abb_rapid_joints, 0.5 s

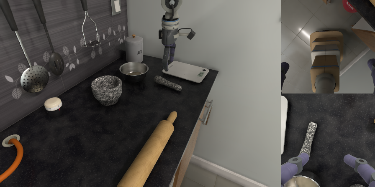R joints 110 8 116 101 52 17 108, 289 -555 1070, -9 -8 -99, 61 78 -11, 58, tips 0 -40 146, 0 34 147. L joints 125 -14 -93 88 -79 34 -75, 283 -32 1226, 0 0 -100, 0 -100 0, 126, tips 0 75 146, 0 -74 147. Torso joints 669. Camera 565 38 1381, -21 -79 -58, -96 26 -1
T_ROB_R: MoveAbsJ [110.2,8.0,116.3,100.9,51.8,17.5,108.0], vmax, fine, tool0;
T_ROB_R: g_MoveTo 57.6;
T_ROB_R: Set_thumb [0.0,-40.1,146.0];
T_ROB_R: Set_index [0.0,34.1,146.7];
T_ROB_L: MoveAbsJ [124.8,-14.3,-92.8,88.4,-78.5,33.7,-74.6], vmax, fine, tool0;
T_ROB_L: g_MoveTo 126.1;
T_ROB_L: Set_thumb [0.0,74.6,146.0];
T_ROB_L: Set_index [0.0,-74.1,146.5];
Set_torso [669.3];

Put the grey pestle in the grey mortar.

T_ROB_R: MoveAbsJ [100.1,18.8,121.6,96.5,45.4,6.4,116.9], vmax, fine, tool0;
T_ROB_R: g_MoveTo 48.8;
T_ROB_R: Set_thumb [0.0,-33.0,145.5];
T_ROB_R: Set_index [0.0,32.4,146.7];
T_ROB_L: MoveAbsJ [124.7,-14.1,-92.8,88.5,-78.5,33.6,-74.7], vmax, fine, tool0;
